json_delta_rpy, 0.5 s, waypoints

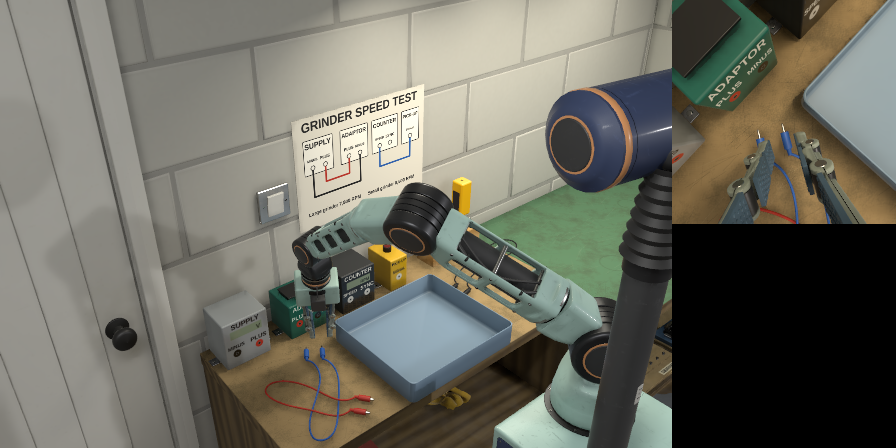R 625 163 86, 21 -15 -97, -53 -85 1, 28. Base. Camera -401 815 1045, 72 -50 -49, -59 -81 -5

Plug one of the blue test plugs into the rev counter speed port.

{"arm": {"position": {"x": -2.1, "y": 1.6, "z": -60.7}, "rotation": {"roll": 0.5, "pitch": 0.2, "yaw": 0.1}}, "base": {"forward": 0.2, "left": 0.1, "turn_left": 0.0}}
